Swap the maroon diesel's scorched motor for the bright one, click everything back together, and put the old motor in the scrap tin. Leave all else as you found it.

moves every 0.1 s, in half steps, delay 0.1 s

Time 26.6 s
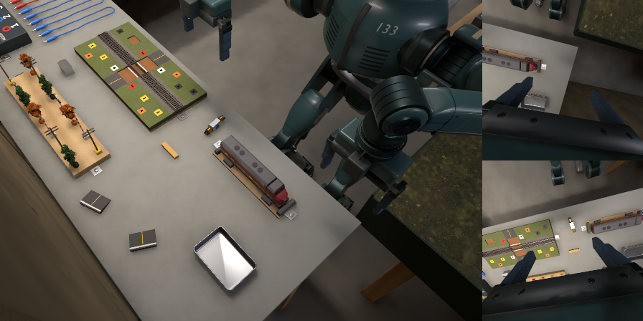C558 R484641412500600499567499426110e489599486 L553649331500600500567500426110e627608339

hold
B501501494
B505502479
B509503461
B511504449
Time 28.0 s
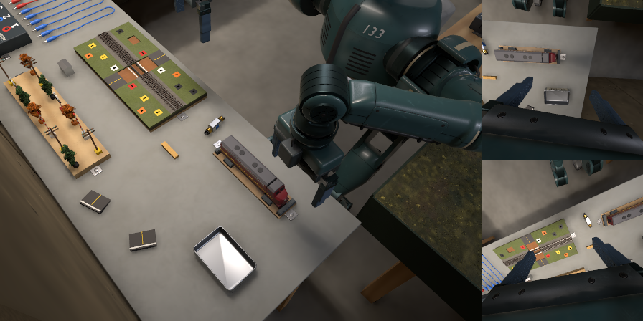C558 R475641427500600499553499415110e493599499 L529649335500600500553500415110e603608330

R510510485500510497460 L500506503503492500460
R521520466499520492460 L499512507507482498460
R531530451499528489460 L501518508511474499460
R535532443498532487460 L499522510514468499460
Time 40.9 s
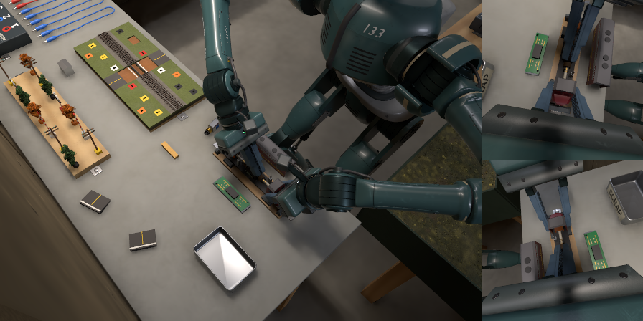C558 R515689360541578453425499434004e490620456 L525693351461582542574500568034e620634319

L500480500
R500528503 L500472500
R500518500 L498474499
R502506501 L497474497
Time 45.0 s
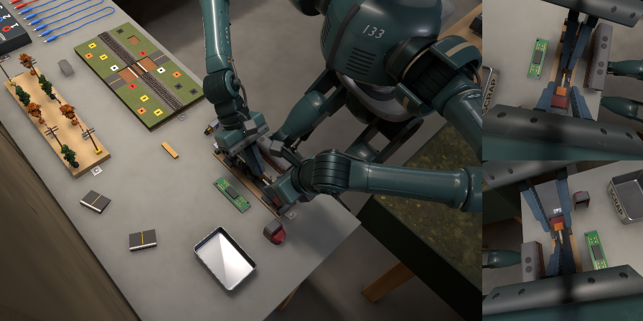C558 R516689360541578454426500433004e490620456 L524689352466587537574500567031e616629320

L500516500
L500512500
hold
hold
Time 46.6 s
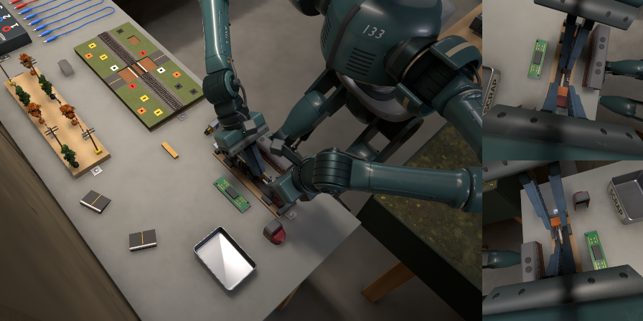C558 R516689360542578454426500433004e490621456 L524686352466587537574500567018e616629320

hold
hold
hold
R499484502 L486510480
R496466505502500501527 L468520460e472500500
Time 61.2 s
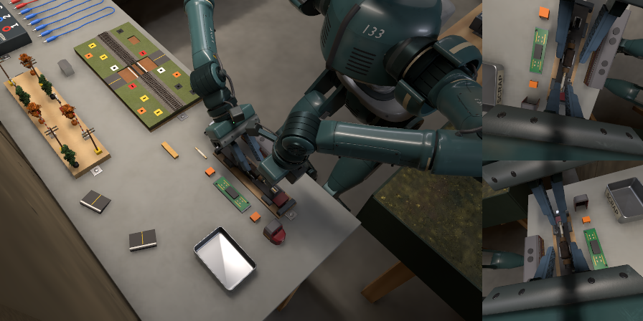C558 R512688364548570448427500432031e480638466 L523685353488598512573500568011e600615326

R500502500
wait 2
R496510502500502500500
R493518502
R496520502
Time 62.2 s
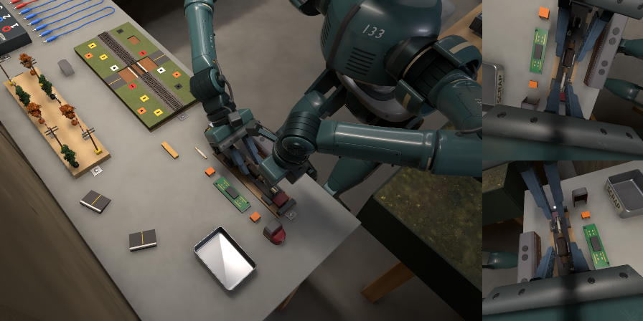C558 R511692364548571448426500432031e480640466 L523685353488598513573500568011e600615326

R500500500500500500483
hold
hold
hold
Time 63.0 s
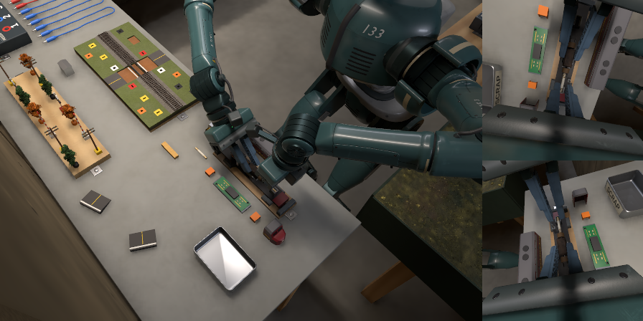C558 R511691364548571448426500432018e480640466 L523688354488598512574500568011e600616326

R500482500 L500524500
L500510500
R500496500 L500504500
hold
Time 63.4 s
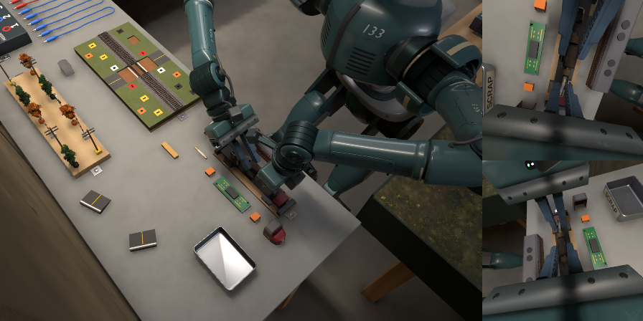C558 R511688364548571448426500432018e480638467 L523692354488598513573500568011e599620325

L500504500500502500495
hold
hold
hold
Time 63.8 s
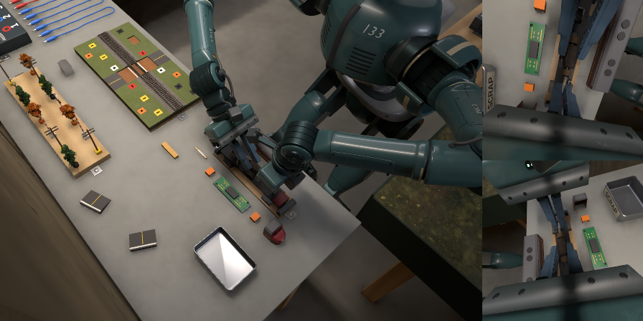C558 R511688364548571448426500432018e480638467 L523692353488598513574500567005e599620325

L500502500
L501494498
L504482495
L509470489
L514468486
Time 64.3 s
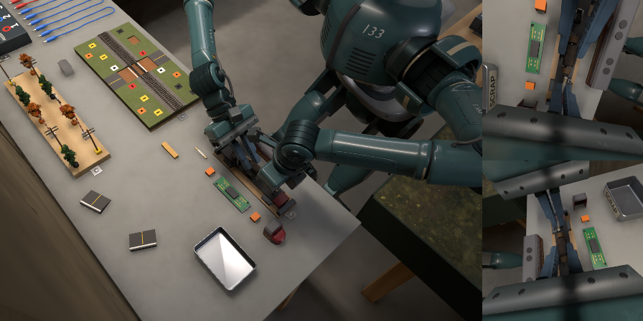C558 R511688364548570448426500432018e480638467 L524689353489598513574500567005e600619325

L510478488
hold
hold
hold
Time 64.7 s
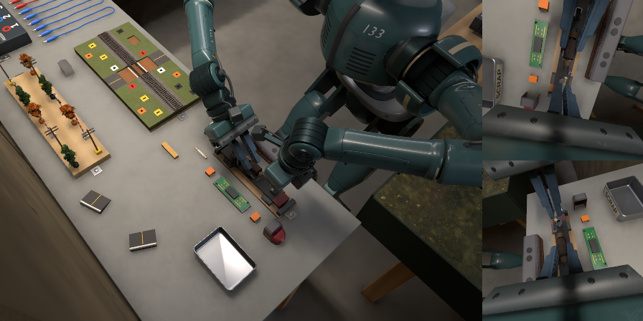C558 R511688364548571448426500432018e480638467 L526685351488598513574500567005e604619324

R500476500
R496456499
R478464486
R458488472
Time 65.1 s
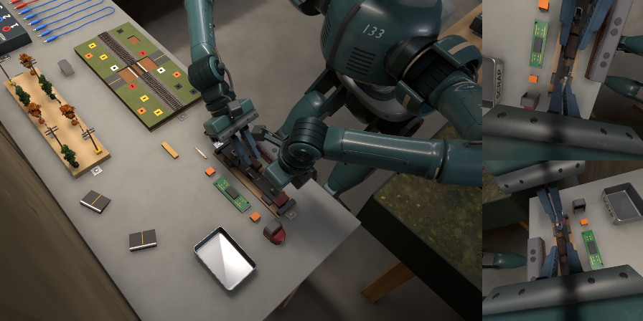C558 R510682364548571448426500432018e480636467 L526685351488598513574500567005e603619324

R441518458
R431534452500502500500
R425544449
R425542449
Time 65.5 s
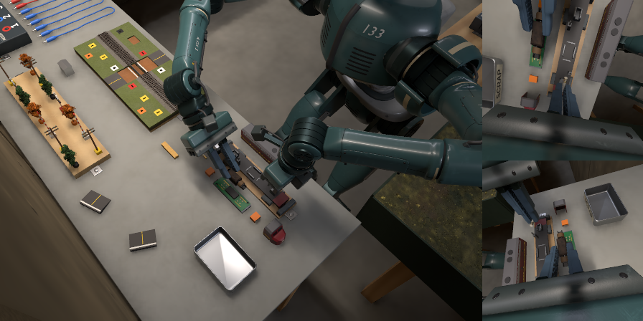C558 R497686355548571448426501433018e483641459 L525686351488598513574500567005e603619324

R437540457
R449536465
R468530476
R488526490
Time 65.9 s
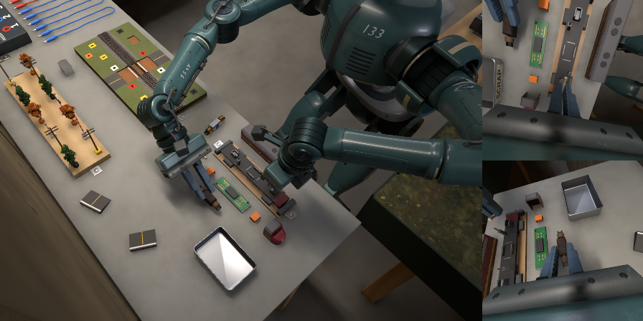C558 R485695347548571448426501433018e492650443 L525686351488598513574500567005e603619324

R497516497
R497506500
hold
hold
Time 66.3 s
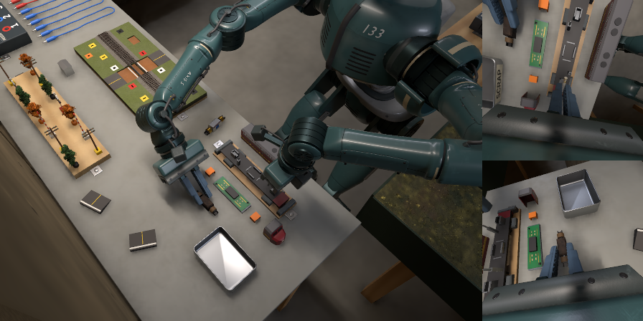C558 R484698346547571448426500433018e495653440 L525686351488598513574500567005e603619324

R502500501500500500513
hold
hold
hold
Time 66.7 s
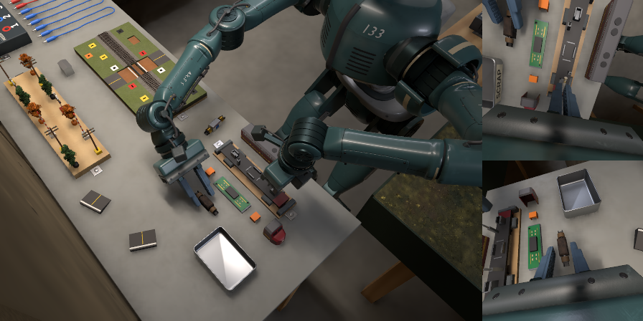C558 R484698346548571448426501433031e495653440 L525686351488598513574500567005e603619324

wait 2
Re500510500
hold
R500500500e502516501
Re503518500
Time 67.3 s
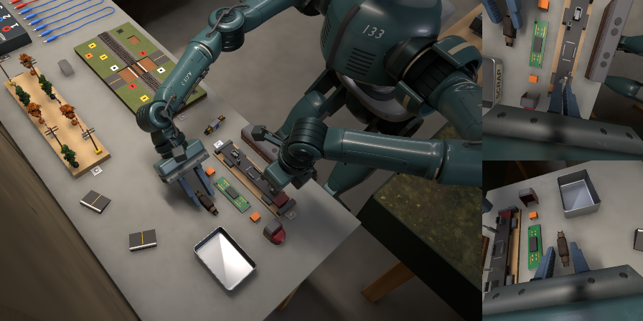C558 R484698346548571448426500433031e495654440 L526686351488598513574500567005e604619324

R500494500
R500472503e494502510
R501454508500504500500e477494530
R500466518500516500500
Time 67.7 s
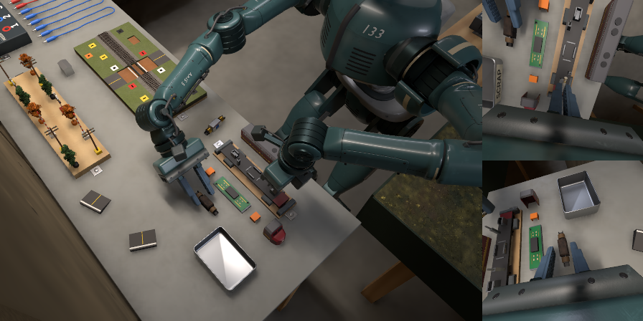C558 R484695347547571448426501433031e494656441 L526686351488598513574500567005e604619324

R501486530500526500500
R505502541500532500500
R507502548500534500500
R509504552500536497500
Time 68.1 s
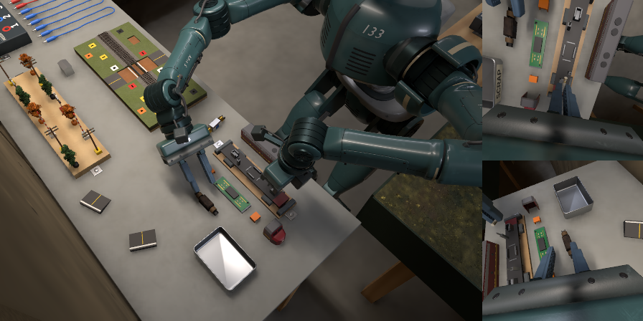C558 R484691352537571440415500447031e484657457 L525686351488598513574500567005e604619324

R507502553500538497500
R506502552501538498500
R506502552500538500500
R507504553500538500500
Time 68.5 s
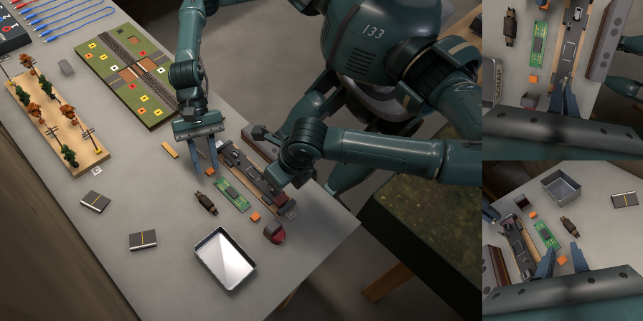C558 R485691363519571432404500472031e477654475 L525686351488598513574500567005e604619324

R506502555501538498500
R503502555501538498500
R503502555501538498500
R503502555501540498500
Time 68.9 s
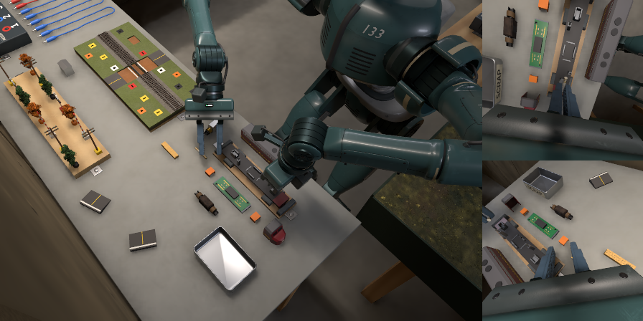C558 R486691375500571429400500500031e475649488 L526686351488598513574500567005e604619324

R503502555500540500500
R503504555500538500500
R502504557500538500500
R502502557500540500500
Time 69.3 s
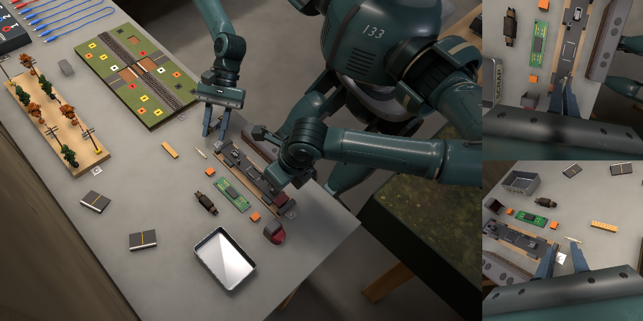C558 R487692387480571432404500528031e475650495 L526686351488598513574500567005e604619324

R505502556501540498500
R503502552501536498500
R502502544500530500500
R502502528500520500500
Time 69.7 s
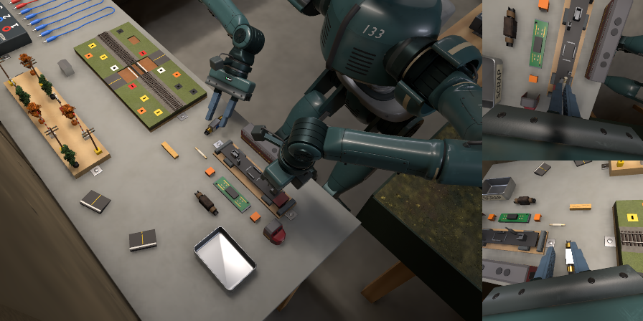C558 R488692399462571440416500554031e475651499 L526686351488598513574500567005e604619324

R501502511
hold
R500500500
hold
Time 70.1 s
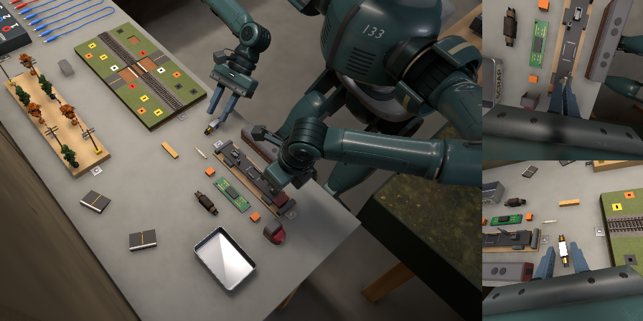C558 R488692403457571444421501561031e475652499 L525686351488598513574500567005e604619324

R501508498
R501520498502500501500
R501524498
R500520500
R500512500
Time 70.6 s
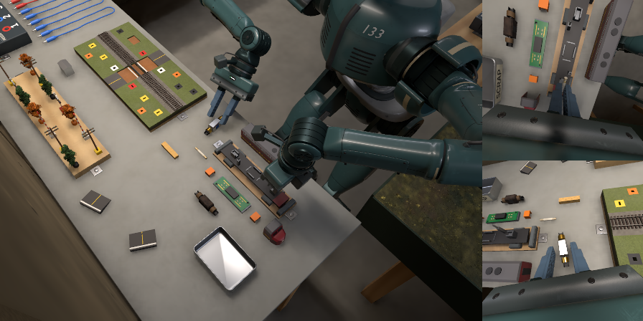C558 R488696403456571444421500561031e475654498 L525686351488598513574500567005e604619324

hold
hold
R500500500500500500483
hold
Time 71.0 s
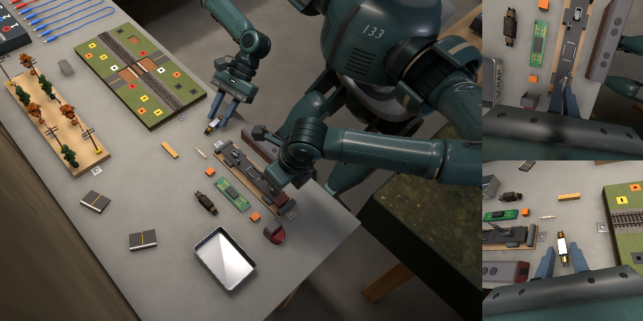C558 R488697403456571444421500561031e475655498 L525686351488598513574500567005e603619324

hold
hold
R500494500
R500470500
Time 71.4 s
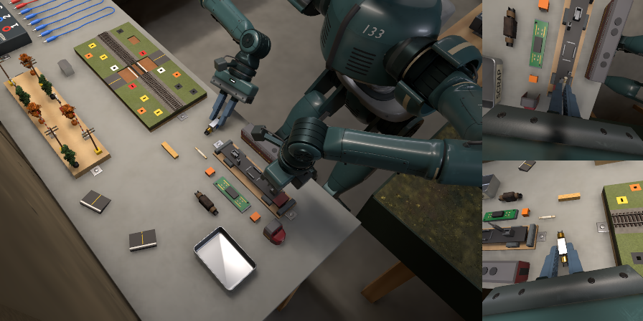C558 R488697403456571444421500561018e475655498 L525686351488598513574500567005e604619324

R501448498
R504444493500494500500e498462496
R507452485500488500500
R512470476500478500500
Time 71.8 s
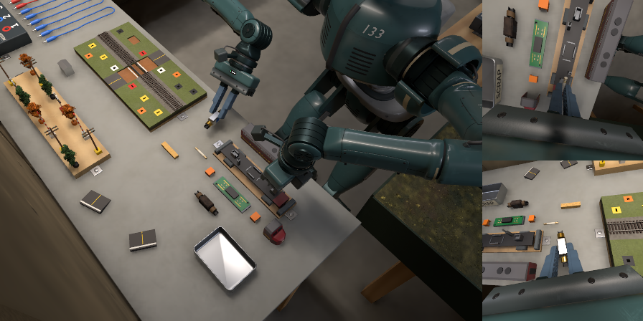C558 R488689402457571444420500560018e475650498 L526686351488598513574500567005e604619324

R517484467500468500500
R520492461500462500500
R522494461500462500500
R521494463498464499500
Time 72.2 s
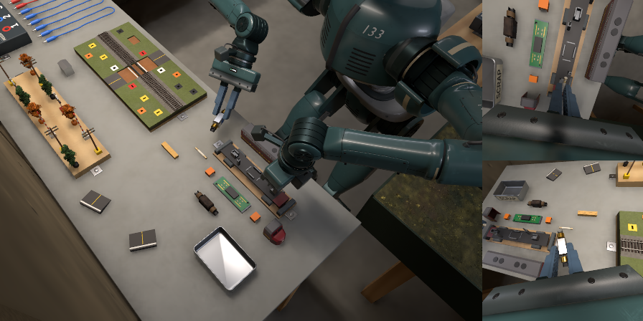C558 R492684396470571436409499542018e475647498 L525685351488598513574500567005e604619324

R521494463498464499500e499494492
R523494464500462500500e499490486 Le500496500
R523494464500462500500e500492482
R521494466500464500500
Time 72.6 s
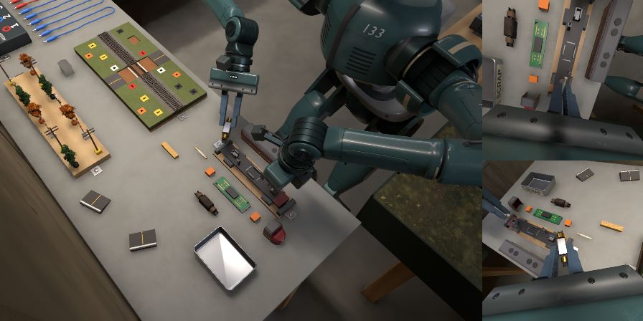C558 R496683388489571431401500516018e475646495 L525685351488598513574500567005e603618324

R521492466500464500500
R521492466500464500500
R524494465498462499500
R523494467498462499500
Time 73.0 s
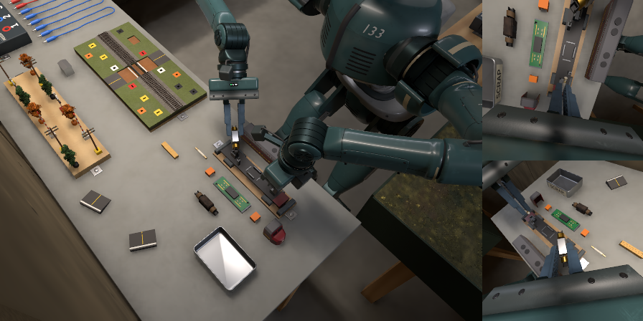C558 R501681380508571430401500489018e475646490 L526686351488598513574500567005e603619324

R520494467499464502500
R520492467499464502500
R523494467500462500500
R521494468500462500500
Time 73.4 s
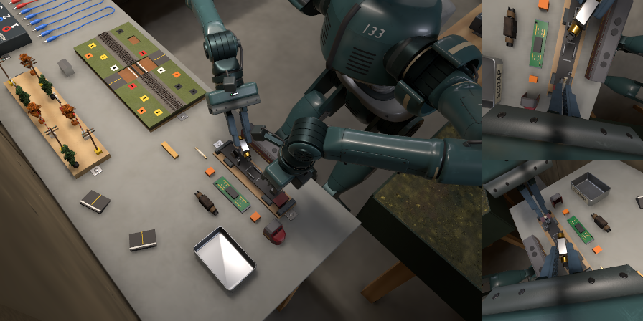C558 R506680373527571435407500462018e476649481 L525685351488598513574500567005e603619324

R521494468499464502500
R519500471499466502500
R515512476500470500500
R510538485500482500500
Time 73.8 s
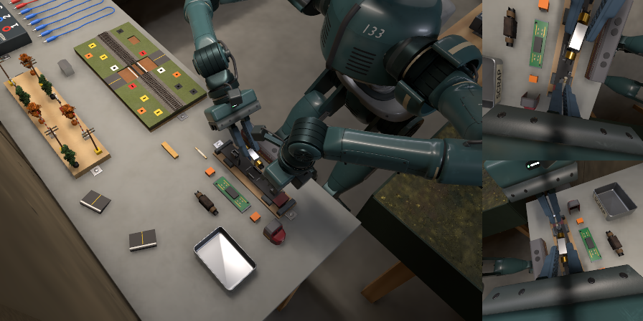C558 R510679366543571444421500439018e478652470 L525686351488598513574500567005e603619324

R504554495
R500540500
hold
hold
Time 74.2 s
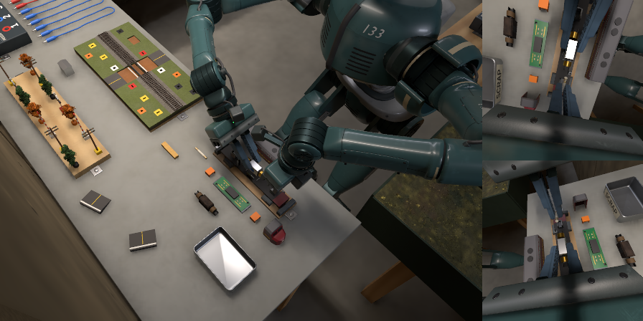C558 R511688364547571448426500433018e480657467 L525686351488598513574500567005e603619324

L499502502
R499500502 L492510509500498500500
R497500503500502497500 L487518515
L488522514
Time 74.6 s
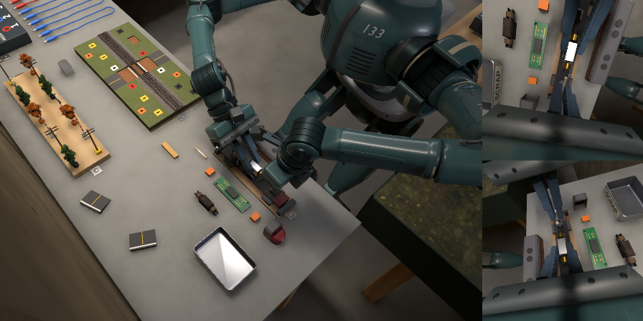C558 R511688364547571448426500433018e479657467 L524687352488598513574500568005e603619324

L494522508
L499518502
L500514500
L500508500
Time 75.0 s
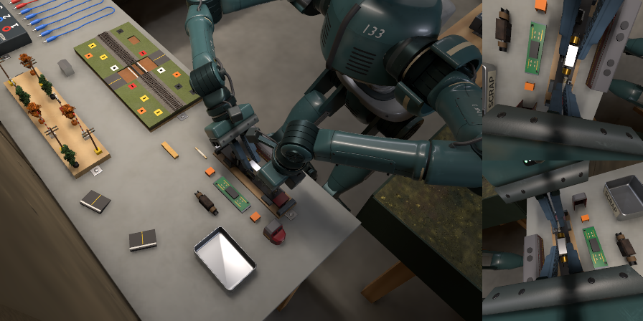C558 R511688365548571448426501433018e479658467 L523691353488598513573500568005e600620324

L500502500500500500506
L500502500
hold
hold
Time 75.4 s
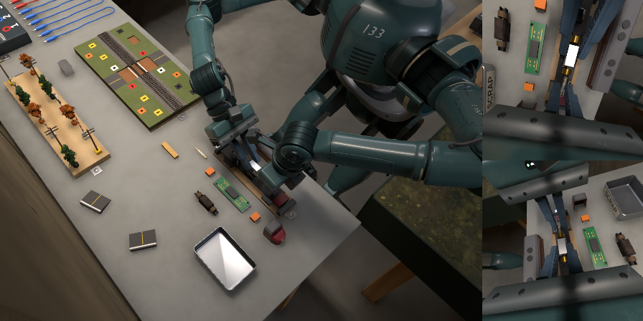C558 R511688365548571448426501433018e479657467 L523692353488598513573500568011e599620324

L500498500
R498508499 L500482500
R500518500 L500466500
R500520500 L500472500
R500516500
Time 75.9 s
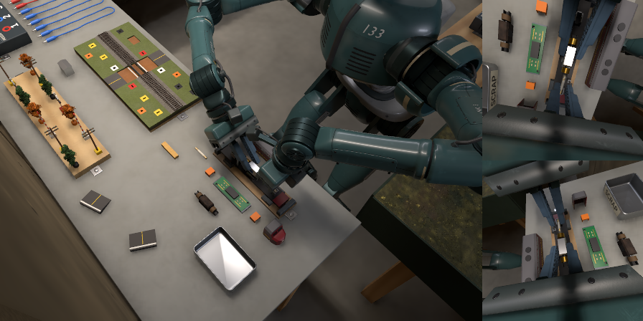C558 R511690364548571448426501433018e479658467 L523688353488598513573500568011e600619325

R500510500
L500500500
hold
hold
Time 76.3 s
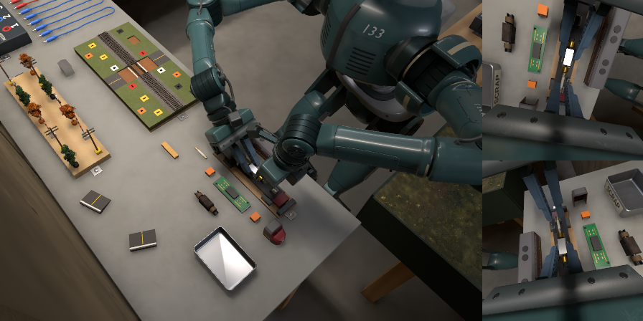C558 R511692364548571447426500433018e480660467 L523687353488598513573500568011e600619325

R500502500500500500513 L495492506506500505519
L488484511511500512500
L486488514517500517500
R500494500 L484494515522500521500
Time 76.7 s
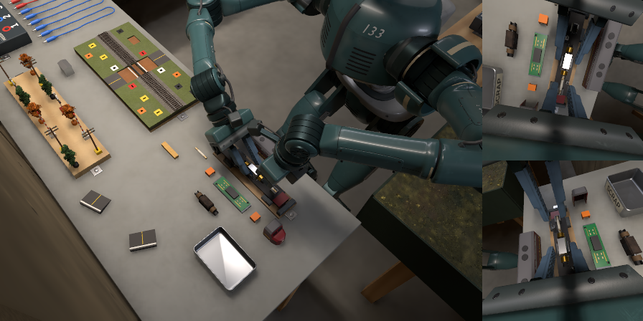C558 R511692364548571447426500433031e480660467 L522684355483597518574500568024e602619324

R500474500 L486496517526500522500e532526487
R499454502502500501486e497470497 L484494518527500523500
R490452505505500504500e497460497 L484496518526500525500
R481464507508498509500 L483496517526498525500
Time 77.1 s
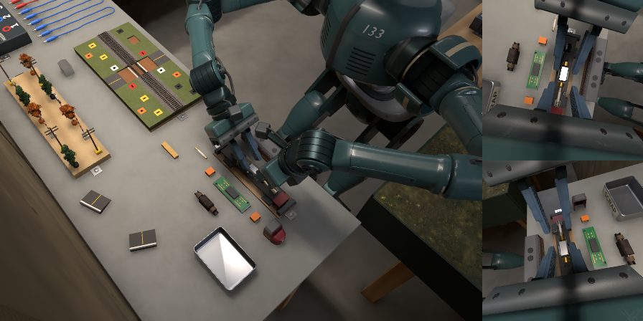C558 R511686365547571448425500433023e479657467 L518683359467587536574500568030e608625321

R474488512515498516500 L486498514525498523500
R470504514523500522500 L487500512523500522500
R467512517526500525500 L490516512517500517500
R465516517526500525500 L491530511511500509500
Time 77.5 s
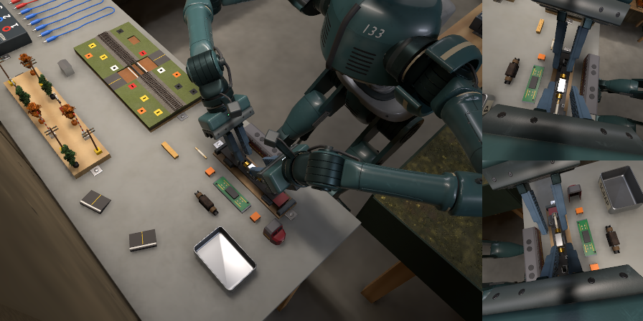C558 R505684367537583458426500433017e480648465 L515684362454573550573500568030e614633319

R460518519527500523500 L494522508
R460518519527500523500 L497508503
R462516520526500525500
R461516522526498525500
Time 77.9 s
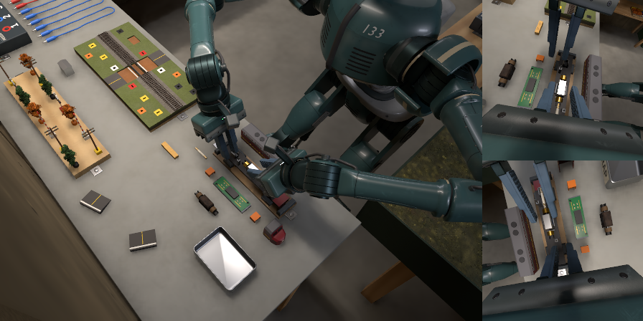C558 R497687371522595476426500433017e482641460 L514687363452570552573500568030e613636319

R460516519526498525500
R460516519526500525500
R462516520526500525500
R462514520525500523500
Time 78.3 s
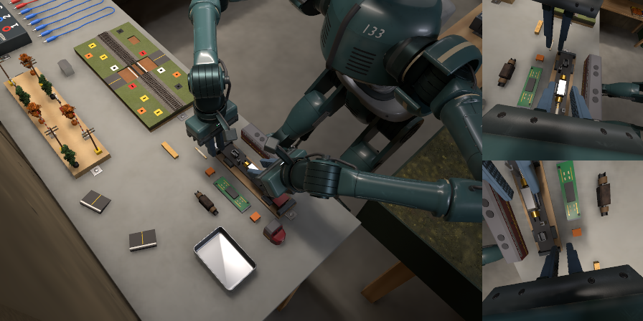C558 R489691376504600495426500432017e486637454 L514687363452571552573500568030e613636319

R465512517525500523500
R469512515525500523500
R473522514519500518500
R478530510511498512500
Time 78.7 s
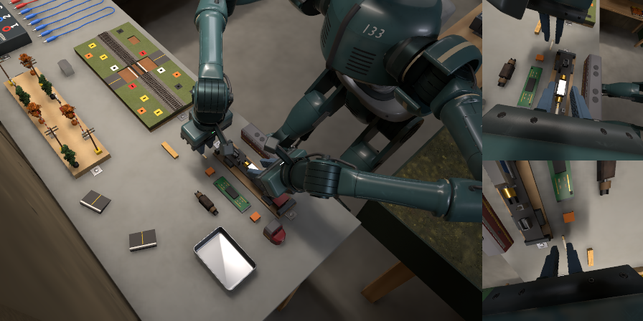C558 R482694379488598513427500432017e490635447 L514687363452571552573500568030e613636319

R486522507 L500500500
R496508502502500501500
hold
hold
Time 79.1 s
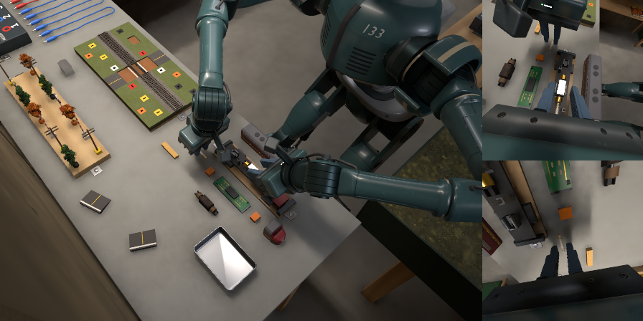C558 R479698381484597517427500432017e491637446 L514687363452571552573500568030e613636319

R500510503500502500500 L500510500500502500500
R499518504 L497518500500504500500
R499520504 L497520500
R499514502 L500514500
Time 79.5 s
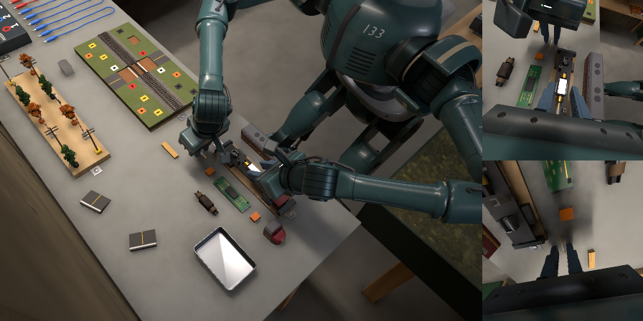C558 R479700381484597517426500432017e491638446 L514690363453571553574500567030e613637318

R500508500
L500502500
hold
R501502498500500500490 L500502500500500500484
hold
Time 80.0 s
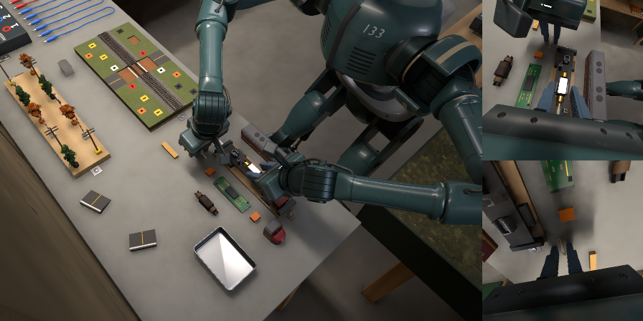C558 R479701381484597517426500433016e490638446 L514691363453571553574500567030e612638318

L500500500
hold
hold
hold
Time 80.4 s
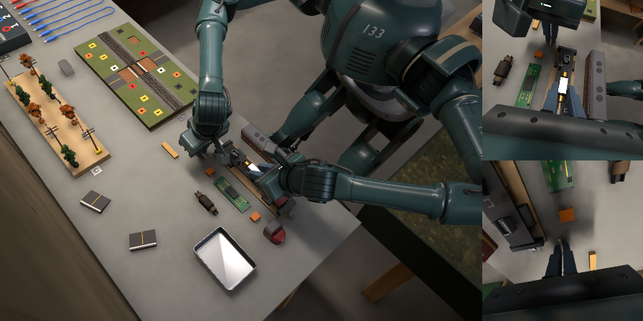C558 R479701381484597517426500433005e491638446 L514691363453571553574500567017e612638318

R503490500 L500500500500500500496
R506468500
R513456498495500496500
R525462495489500491500
R538472493483500486500
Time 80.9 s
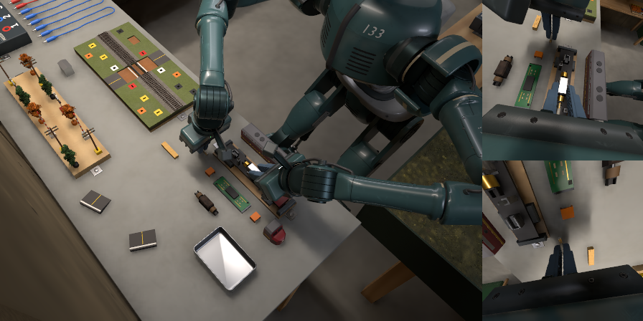C558 R480696381485598516426500432005e490636447 L514691363453571553574500567017e612638318

R547478490480500480500
R554478488477502478500 L500496500
R557478488475502477500 L498488499
R554480488477500478500 L500482500
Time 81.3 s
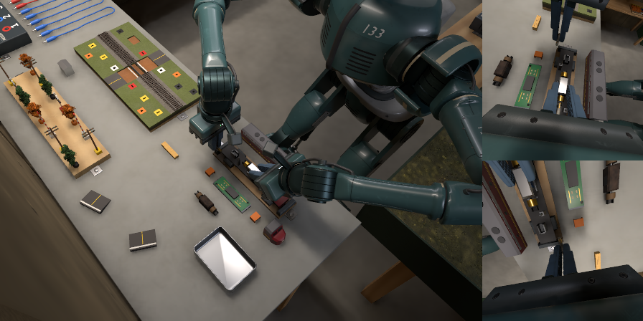C558 R490690379498600501426499433005e487635453 L514691363453571553574500567017e612638318

R545482491481500482500 L500480500
R532488493488500487500 L500484500
R515494497
hold
